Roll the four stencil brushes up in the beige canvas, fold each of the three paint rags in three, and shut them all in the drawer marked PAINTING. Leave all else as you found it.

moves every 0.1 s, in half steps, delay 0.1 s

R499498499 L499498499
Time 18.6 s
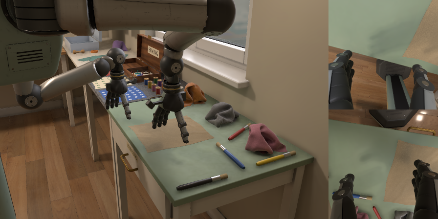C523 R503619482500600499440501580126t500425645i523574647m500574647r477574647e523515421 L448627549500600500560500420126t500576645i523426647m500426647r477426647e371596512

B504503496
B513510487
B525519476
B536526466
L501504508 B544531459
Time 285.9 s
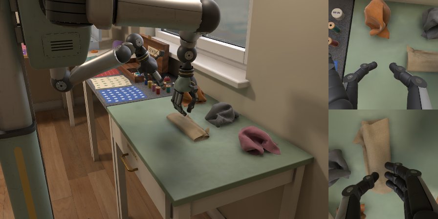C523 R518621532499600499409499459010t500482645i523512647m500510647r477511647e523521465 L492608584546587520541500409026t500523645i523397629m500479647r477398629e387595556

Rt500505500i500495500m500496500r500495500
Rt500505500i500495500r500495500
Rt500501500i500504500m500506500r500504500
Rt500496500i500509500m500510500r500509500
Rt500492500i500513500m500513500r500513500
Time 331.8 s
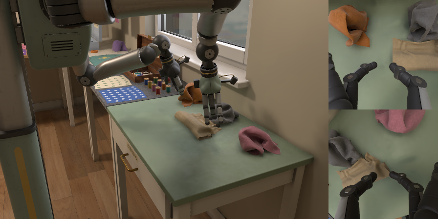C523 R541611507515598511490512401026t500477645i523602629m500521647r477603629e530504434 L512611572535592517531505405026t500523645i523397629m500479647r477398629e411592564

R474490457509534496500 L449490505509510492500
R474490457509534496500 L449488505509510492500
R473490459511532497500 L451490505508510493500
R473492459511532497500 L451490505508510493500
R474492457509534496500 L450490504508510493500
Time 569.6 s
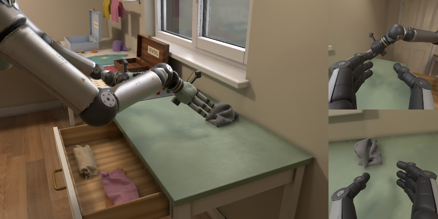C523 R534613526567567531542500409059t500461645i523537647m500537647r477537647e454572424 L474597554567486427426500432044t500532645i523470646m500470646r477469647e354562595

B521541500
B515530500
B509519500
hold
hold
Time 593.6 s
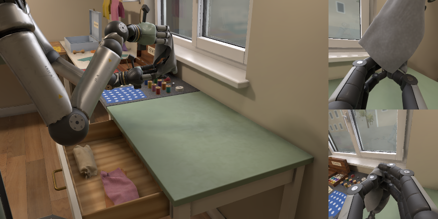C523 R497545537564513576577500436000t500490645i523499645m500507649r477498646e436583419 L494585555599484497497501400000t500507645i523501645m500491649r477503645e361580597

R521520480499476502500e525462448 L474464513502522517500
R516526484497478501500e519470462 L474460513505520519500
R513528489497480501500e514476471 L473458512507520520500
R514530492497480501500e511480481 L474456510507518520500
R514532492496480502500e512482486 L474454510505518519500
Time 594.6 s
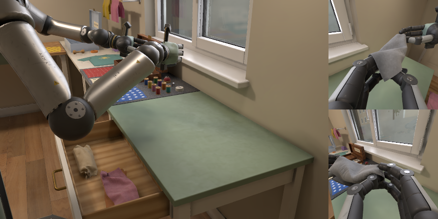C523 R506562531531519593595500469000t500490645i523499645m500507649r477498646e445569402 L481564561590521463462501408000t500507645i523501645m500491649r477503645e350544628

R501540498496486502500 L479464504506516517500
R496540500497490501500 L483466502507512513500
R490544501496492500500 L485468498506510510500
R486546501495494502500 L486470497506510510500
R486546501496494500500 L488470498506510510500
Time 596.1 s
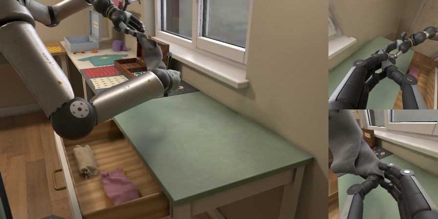C523 R502588532513527595599500487000t500490645i523499645m500507649r477498646e445570404 L472548561572547449442500418000t500507645i523501645m500491649r477503645e357536630

hold
hold
hold
Rt500504497i500506501m500495497r500505500
Rt500492499i500516502m500509498r500513500
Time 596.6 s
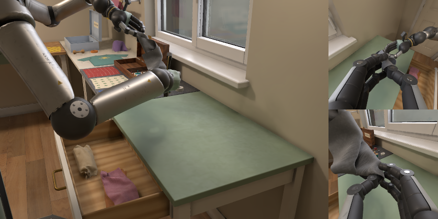C523 R502588532513527595599500487000t500490645i523499645m500507649r477498646e445570404 L472548561572547449442500419000t500507645i523501645m500491649r477503645e357536630

Rt500482500i500520502m500519499r500527502
Rt500480500i500523501m500516498r500522500
Rm500515499r500516500
Rt500492500i500511500r500510499
Rt500497500m500505500
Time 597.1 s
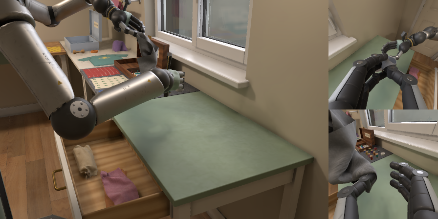C523 R502588532513527595599500487035t500472645i523525647m500525646r477523646e445570404 L472548561572547449442500419000t500507645i523501645m500491649r477503645e357536630

Rr500504500
hold
hold
hold
hold
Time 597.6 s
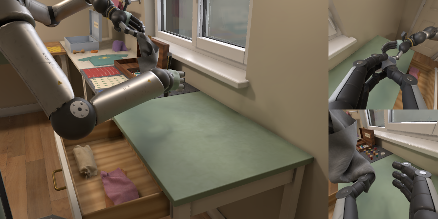C523 R502588532513527595599500487040t500470645i523528647m500528646r477527646e445570404 L472548561572547449442500418000t500507645i523501645m500491649r477503645e357536630

hold
hold
hold
hold
R495498488500498500500r500501500
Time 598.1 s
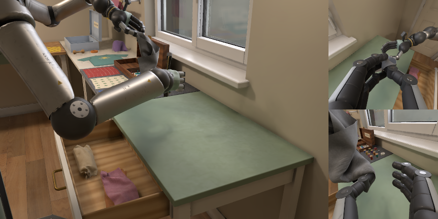C523 R502588532513527595599500487040t500470645i523528647m500528646r477527646e445570404 L472548561572547449442500418000t500507645i523501645m500491649r477503645e357536630

R490498476t500499500i500501500m500502500r500502500
R489498462501498498500
R487500454501498498500t500498500i500502500
R485500450500496500500r500501500
R485500453500496500500m500501500
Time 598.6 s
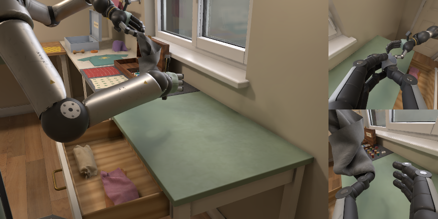C523 R499588523511527596599500489043t500469645i523529647m500529646r477529646e442568398 L472548561572547449442500419000t500507645i523501645m500491649r477503645e357536630

R483506461507496499500 L498498499
R481512469517496498500
R480520475524496498500
R479522481527498497500
R477524484529498498500t500501500i500499500m500499500
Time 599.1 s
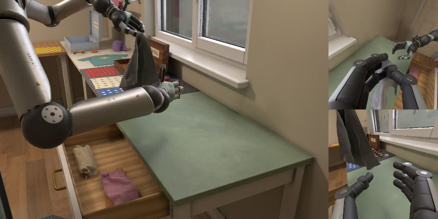C523 R495591514508514599600500492044t500469645i523530647m500530646r477530646e435568391 L472547561572547449442500419000t500507645i523501645m500491649r477503645e357536630

R477524487529498498500
R481518489524498498500
R486512492517498498500
R491506495
hold
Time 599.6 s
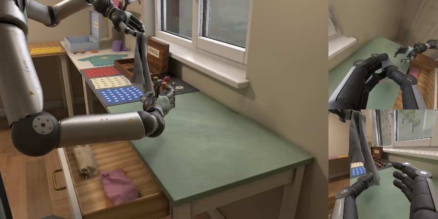C523 R491595512506493600600500494043t500469645i523529647m500529646r477530646e428574393 L472547561572547449442500418000t500507645i523501645m500491649r477503645e357536630

hold
hold
hold
hold
hold
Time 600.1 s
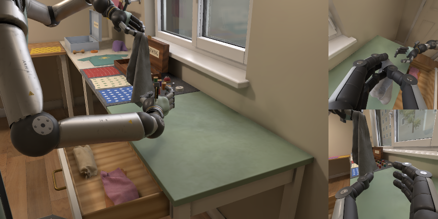C523 R490595512506493600600500494042t500469645i523529647m500529646r477530646e427574393 L472547561572547449442500419000t500507645i523501645m500491649r477503645e357536630

hold
hold
hold
hold
hold
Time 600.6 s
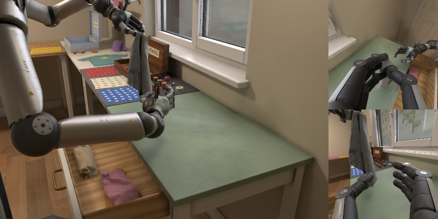C523 R490595512506493600600500494042t500469645i523529647m500529646r477530646e427574393 L472547561572547449442500419000t500507645i523501645m500491649r477503645e357536630

hold
hold
hold
hold
hold
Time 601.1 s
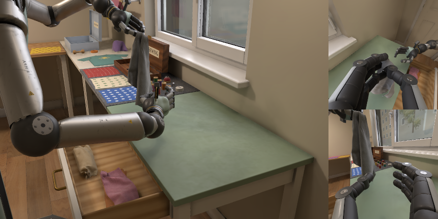C523 R490595512506493600600500494042t500469645i523529647m500529646r477530646e427574393 L472547561572547449442500418000t500507645i523501645m500491649r477503645e357536630

hold
hold
hold
hold
hold
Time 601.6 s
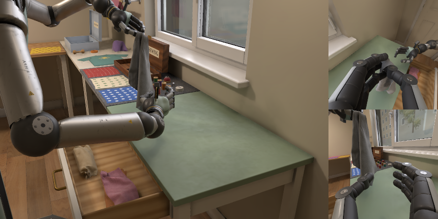C523 R490595512506493600600500494042t500469645i523529647m500529646r477530646e427574393 L472547561572547449442500418000t500507645i523501645m500491649r477503645e357536630

hold
hold
hold
hold
hold
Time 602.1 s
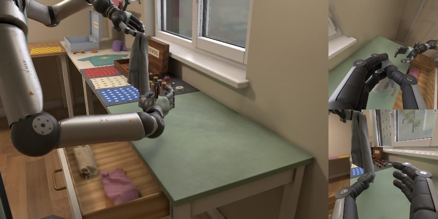C523 R490595512506493600600500494042t500469645i523529647m500529646r477530646e427574393 L472547561572547449442500418000t500507645i523501645m500491649r477503645e357536630

hold
hold
hold
hold
hold
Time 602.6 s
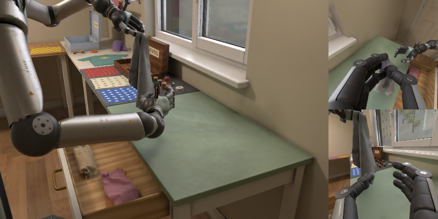C523 R490595512506493600600500494042t500469645i523529647m500529646r477530646e427574393 L472547561572547449442500419000t500507645i523501645m500491649r477503645e357536630

hold
hold
hold
hold
hold
